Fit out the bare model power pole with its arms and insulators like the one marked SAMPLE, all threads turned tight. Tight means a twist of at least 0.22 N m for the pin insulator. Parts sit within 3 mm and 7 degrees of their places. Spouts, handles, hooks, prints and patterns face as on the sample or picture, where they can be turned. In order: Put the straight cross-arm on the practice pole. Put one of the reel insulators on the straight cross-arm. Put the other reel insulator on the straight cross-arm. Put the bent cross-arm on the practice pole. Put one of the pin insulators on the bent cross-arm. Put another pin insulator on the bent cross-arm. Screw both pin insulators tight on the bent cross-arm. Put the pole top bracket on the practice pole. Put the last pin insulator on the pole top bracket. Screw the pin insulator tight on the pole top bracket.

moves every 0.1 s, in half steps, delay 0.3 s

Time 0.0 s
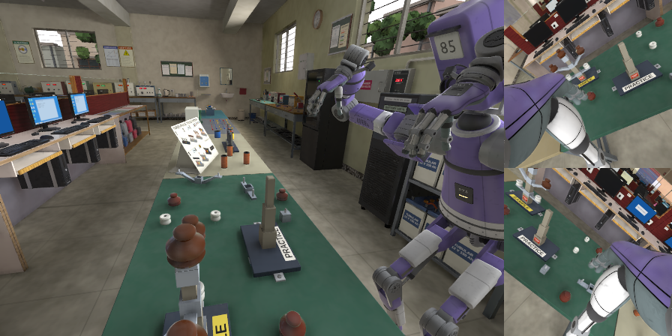C519 R570523469500600500406500467096t515488623i521606624m504606625r487607622e611524531 L597530372500600500594500534096t515512623i521394624m504394625r487393622e648502313

hold
R500502500 L500502500
Re505496503 Le501496498
Re509492505 Le502492497
Re511488509 Le502488497
Re515484511 L500502500e502484497
Re519480511 Le503480495
Re519480511 Le503480495
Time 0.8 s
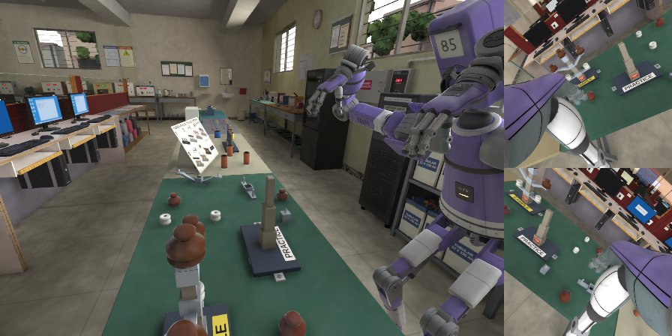C519 R570523469500600500406500466096t515488623i521606624m504606625r487607622e612523531 L597530372500600500594500534096t515512623i521394624m504394625r487393622e648502313

Re519478511 Le503480495
Re521476512 Le503478495
Re519478511 Le502480497
Re516480509 Le502482497
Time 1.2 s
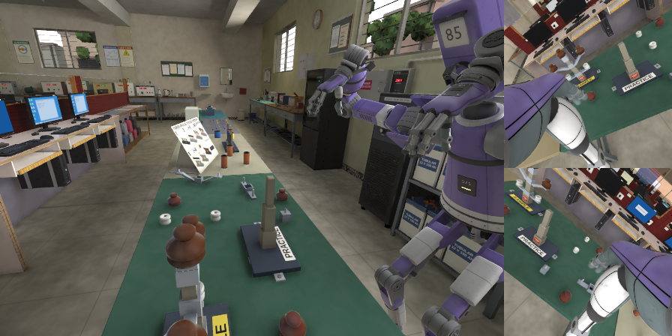C519 R570523469500600500406500466096t515488623i521606624m504606625r487607622e615519534 L597530372500600500594500534096t515512623i521394624m504394625r487393622e649498312

R500500500e512482507 L500500500e504486498
R500498500e510486506 L500498500e503488499
Re505492503 L500498500e501492498
hold
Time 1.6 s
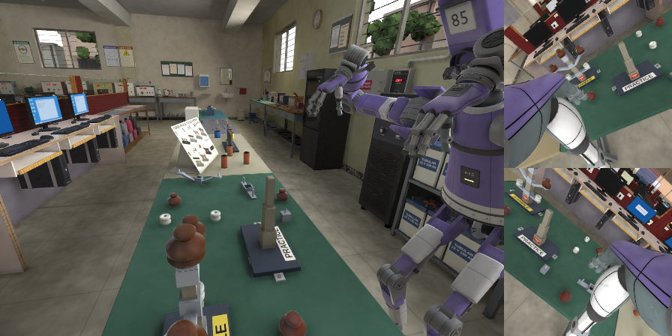C519 R570523469500600500406500466096t515488623i521606624m504606625r487607622e619514536 L597530372500600500594500534096t515512623i521394624m504394625r487393622e649493311

hold
hold
hold
B501500499
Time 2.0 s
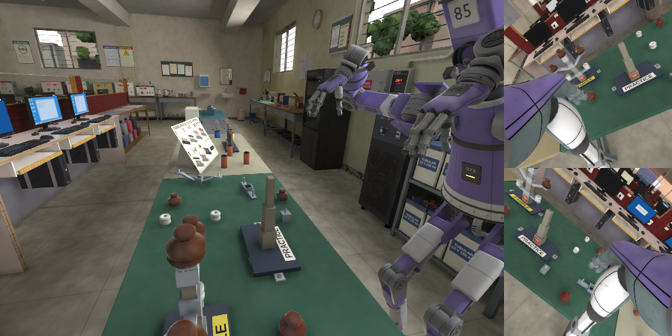C519 R570523469500600500406500466096t515488623i521606624m504606625r487607622e621512536 L597530372500600500594500534096t515512623i521394624m504394625r487393622e649491311

B509499496
B524497489
B539495482
B550493477
B557492474
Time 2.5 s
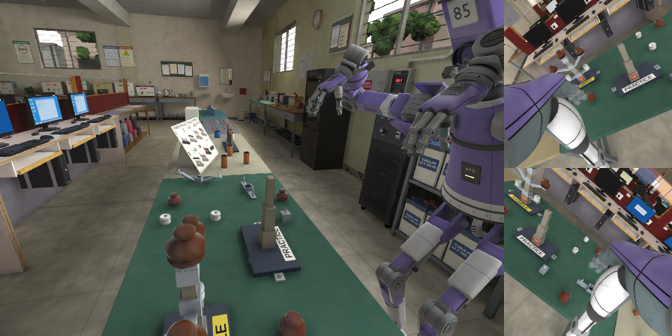C519 R569522470500600500406500467096t515488623i521606624m504606625r487607622e620512536 L596530373500600500594500533096t515512623i521394624m504394625r487393622e648491311

B557491474
B553492475
B543494480
B530496486
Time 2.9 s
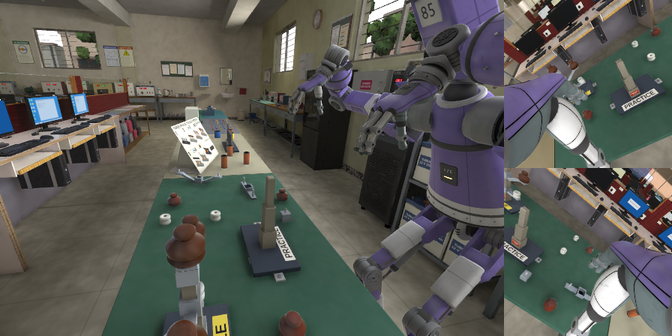C519 R550523474500600500403500474096t515488623i521606624m504606625r487607622e608512537 L569530375500600500597500526096t515512623i521394624m504394625r487393622e621491310

B515498493
hold
hold
hold
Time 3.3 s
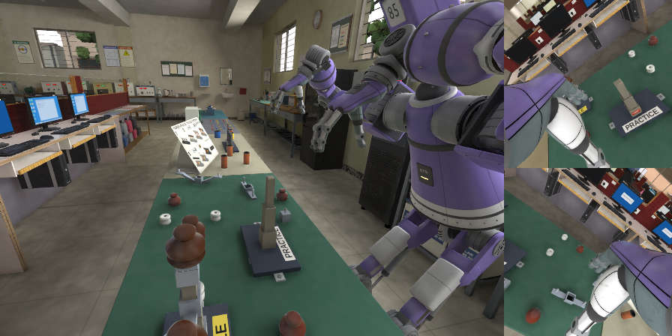C519 R535523478500600500402500479096t515488623i521606624m504606625r487607622e595512538 L549530378500600500598500521096t515512623i521394624m504394625r487393622e595491310

hold
hold
hold
hold
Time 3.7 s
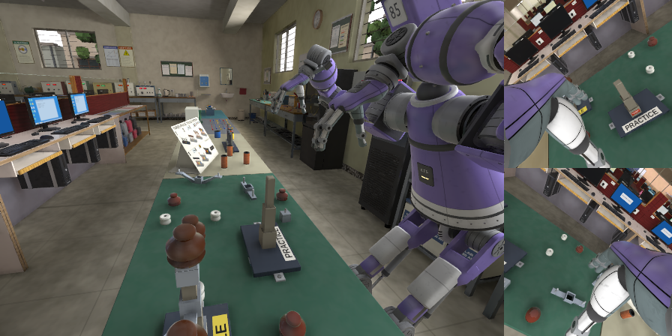C519 R537523478500600500402500479096t515488623i521606624m504606625r487607622e595512538 L551530378500600500598500521096t515512623i521394624m504394625r487393622e594491311

hold
Lr500504501
Li501500500m501500500r500524499
Li502500500m502500500r501558481
Lr502560455
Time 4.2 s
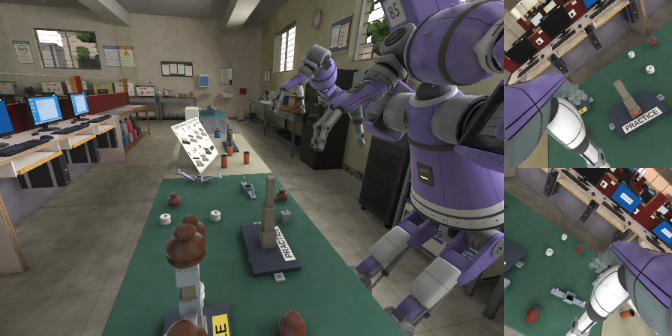C519 R536523478500600500402500479096t515488623i521606624m504606625r487607622e595512538 L550530378500600500598500521096t515512623i521394624m504394625r487393622e594491311

Li502500500r503540449
hold
hold
Lr500500494
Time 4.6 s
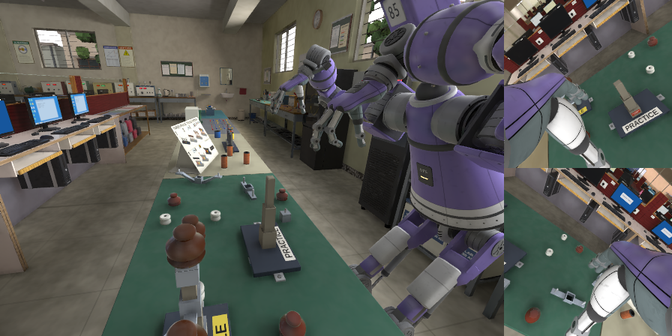C519 R536523478500600500402500479096t515488623i521606624m504606625r487607622e595512538 L550530378500600500598500521096t515512623i523395624m506394625r488448604e594491311

Lr500499496
Rr500497501
Ri501500500m501500500r500476499
Ri502500500m502500500r501442481
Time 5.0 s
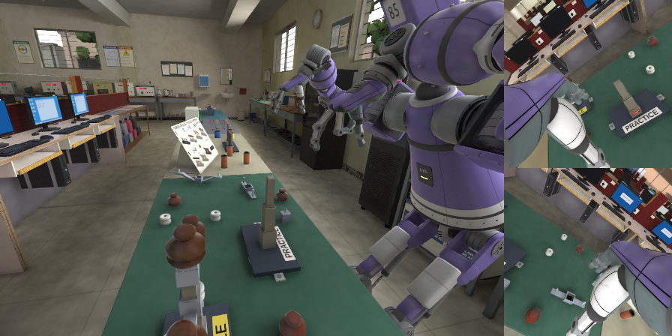C519 R536523478500600500402500479096t515488623i521606624m504606625r487607622e595512538 L550530378500600500598500521096t515512623i524395624m506394625r490461569e594491311

Rr502439455
Ri502500500r503460449
hold
Rr501499484
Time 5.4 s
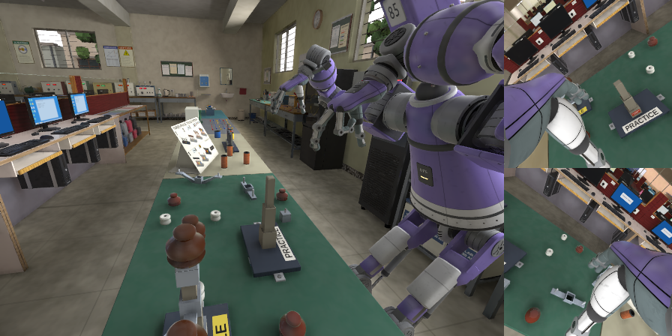C519 R536523478500600500402500479096t515488623i522605624m505606625r487579620e595512538 L550530378500600500598500521096t515512623i524395624m506394625r490460566e594491311

Rr500501494
hold
R500502496498500499500
R502506489494500494500
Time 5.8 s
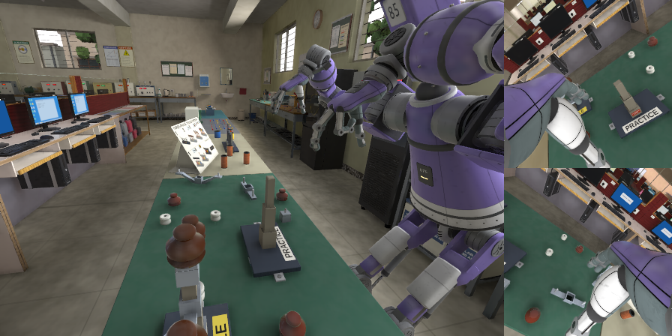C519 R536523478500600500402500479096t515488623i524605624m506606625r490539569e595512538 L550530378500600500598500521096t515512623i524395624m506394625r490460566e594491311

R505510480487500490500
R508514470481498484500
R513516461475498479500
R515516453468502475500
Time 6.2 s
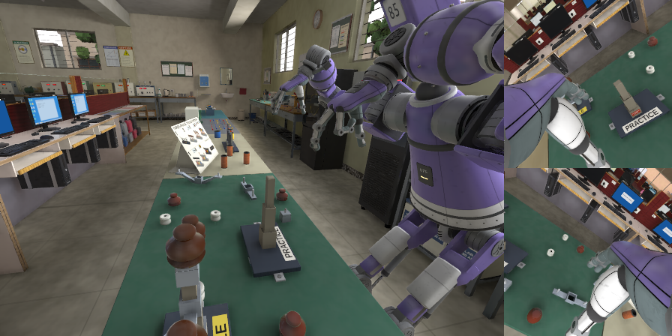C519 R536523477502600498402501479096t515488623i524605624m506606625r490540566e595512538 L550530378500600500598500521096t515512623i524395624m506394625r490460566e594491311

R519514447461504468500
R523510440458506462500
R525504433453508454500
R523496432448514447500
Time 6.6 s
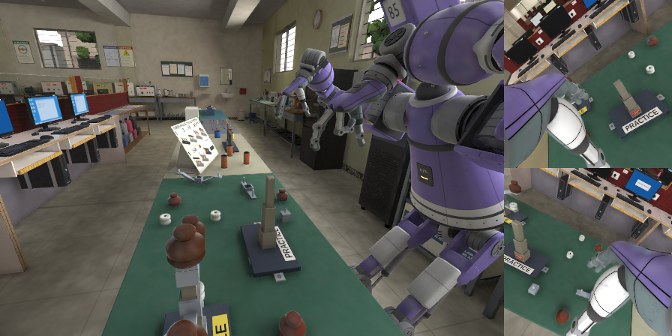C519 R539526468516597480403512478096t515488623i524605624m506606625r490540566e594512537 L550530378500600500598500521096t515512623i524395624m506394625r490460566e594491311

R519486432446518438500
R511474433442524429500
R500464440442528425500
R483456449441532415500
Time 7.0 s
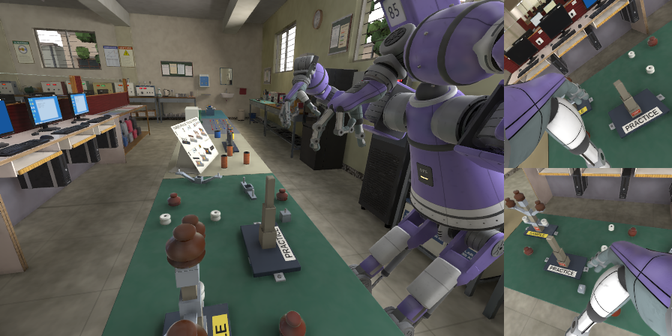C519 R546526453543574448410535476096t515488623i524605624m506606625r490540566e592513537 L550530378500600500598500521096t515512623i524395624m506394625r490460566e594491311

R461452459443536407500
R437456473444542398500
R415466488443544391500
R395486506445546387500
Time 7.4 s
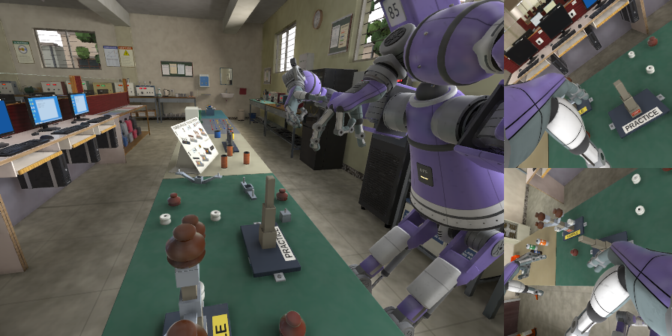C519 R546517438555514418435569469096t515488623i524605624m506606625r490540566e589515536 L550530378500600500598500521096t515512623i524395624m506394625r490460566e594491311

R376512523446548381500
R367540538448550378500
R365574553449550376500
R371606566450552379500
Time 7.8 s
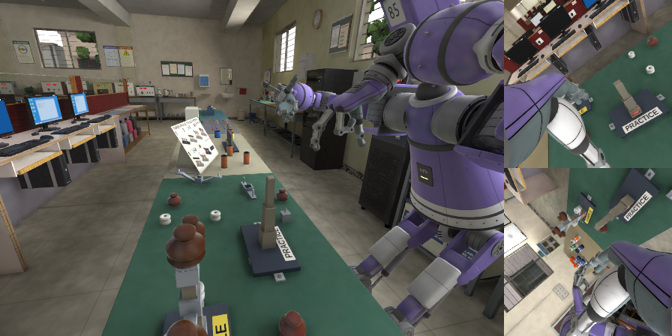C519 R527507435509449415487584448096t515488623i524605624m506606625r490540566e586517535 L550530378500600500598500521096t515512623i524395624m506394625r490460566e594491311

R382630580451556381500
R402640593456558389500
R423640605461560396500
R445636614466562404500
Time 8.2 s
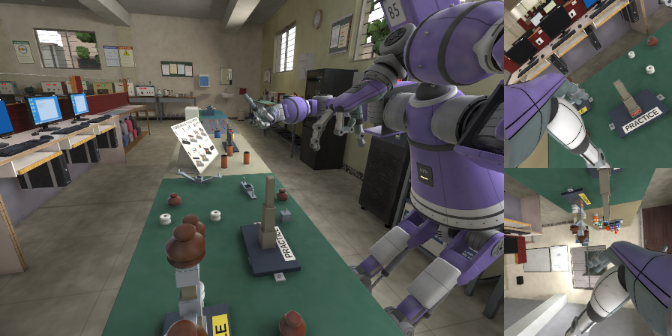C519 R495522447431450448526549417096t515488623i524605624m506606625r490540566e584522534 L550530378500600500598500521096t515512623i524395624m506394625r490460566e594491311

R471628613469562410500
R498620603472556417500
R519616592469554417500e510508503
R532600572466548423500e506512501
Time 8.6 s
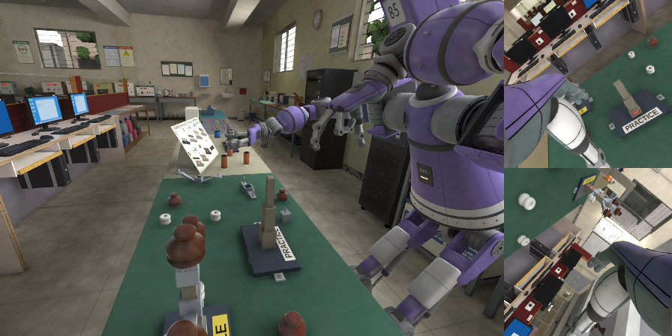C519 R477555471401512495506505400096t515488623i524605624m506606625r490540566e584525533 L550530378500600500598500521096t515512623i524395624m506394625r490460566e594491311

R544590551460546426500e504512500
R544570532455548430500e501514498
R539552516449550433500
R531536502443552439500
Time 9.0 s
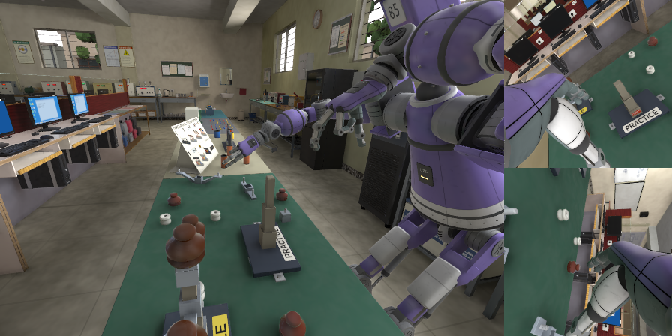C519 R481582491430569520464491407096t515488623i524605624m506606625r490540566e586527534 L550530378500600500598500521096t515512623i524395624m506394625r490460566e594491311

R524522491443548446500e491522492
R517512487449544452500e493526492
R514506487457538459500e497522494
R511502488462532466500e496514495
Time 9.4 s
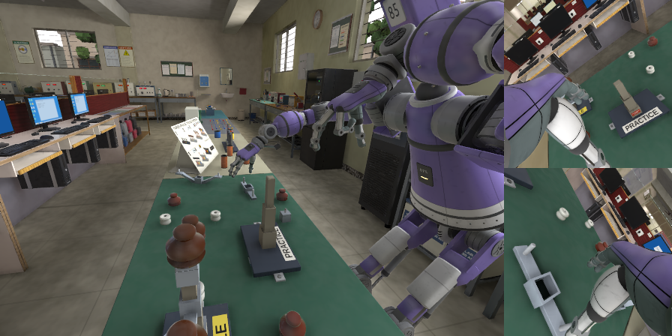C519 R491595495478597504428487432096t515488623i524605624m506606625r490540566e585530533 L550530378500600500598500521096t515512623i524395624m506394625r490460566e594491311

R508500491471524474500e496514495
R506498494477518480500e498512496
R505498496485512487500e501508498
R501498498492506493500
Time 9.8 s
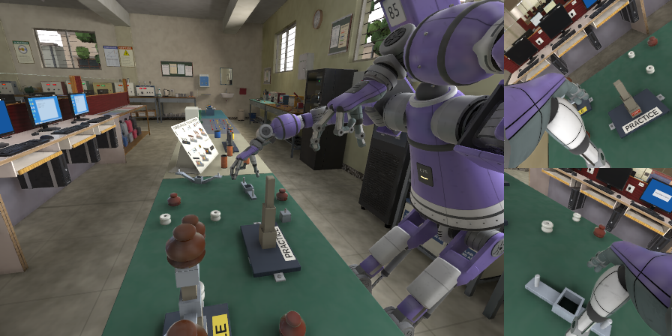C519 R496597491506596472409494460096t515488623i524605624m506606625r490540566e584534532 L550530378500600500598500521096t515512623i524395624m506394625r490460566e594491311

R501500498497502498500
hold
hold
R503522499t500501500i500497501m500499500
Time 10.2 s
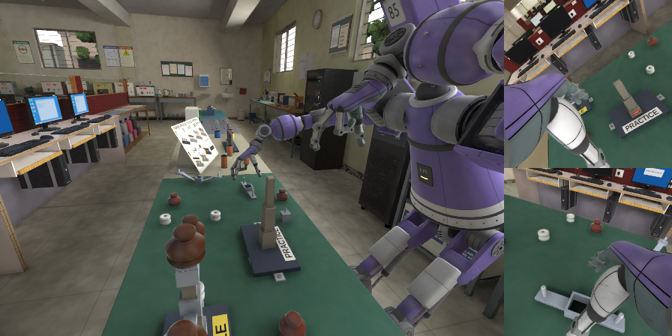C519 R497596489513591460405500469096t515488623i524605624m506606625r490540566e584536531 L550530378500600500598500521096t515512623i524395624m506394625r490460566e594491311

R504546498t500505501i500492501m500495500
R501554498
R500548500t500508501i500495500m500495500
R500534500t500507501i500496500m500495500
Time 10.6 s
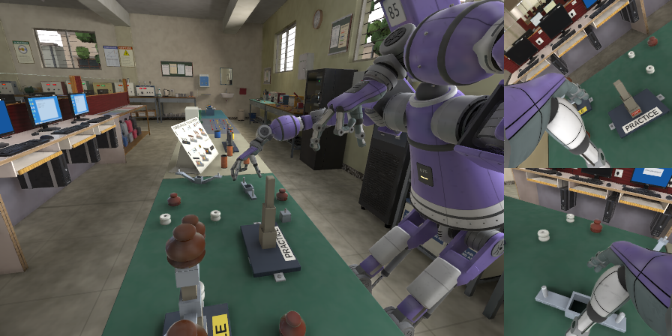C519 R497598489513590459405500470096t515488623i524605624m506606625r490540566e584537531 L550530378500600500598500521096t515512623i524395624m506394625r490460566e594491311

R500522500t500506500i500495500m500495500
R500510500t500505500i500495500m500495500
Rt500504500i500495500m500495500
Rt500505500i500495500m501495500
